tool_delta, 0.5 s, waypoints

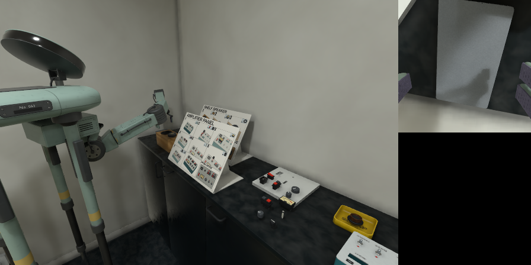R -278 411 1404, 7 99 12, -73 13 -67, 119. Base. Camera 509, -1 32 95, 100 2 0

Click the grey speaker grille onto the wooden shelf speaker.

R497505572485505514500 B500500500
